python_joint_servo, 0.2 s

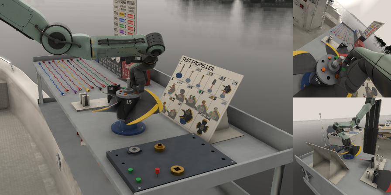R joints 13 46 45 40 -96 -94, 715 -16 1041, 0 6 -100, 11 99 6, 0, tips 22 42 125, 25 69 130, 8 54 76, -13 51 67. Torso joints 832. Base. Camera 169 -1185 1466, 43 84 -33, 89 -45 1
arm.servo_j([0.233, 0.802, 0.792, 0.698, -1.671, -1.649])
arm.gripper.move(0.000)
arm.move_thumb(0.022, 0.042, 0.125)
arm.move_index(0.025, 0.069, 0.130)
arm.move_middle(0.008, 0.054, 0.076)
arm.move_ring(-0.013, 0.051, 0.067)
torso.move(0.832)
base.move(0.000, 0.000, 0.000)

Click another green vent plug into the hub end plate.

arm.servo_j([0.246, 0.820, 0.716, 0.725, -1.644, -1.689])
arm.move_thumb(0.025, 0.060, 0.118)
arm.move_index(0.028, 0.049, 0.119)
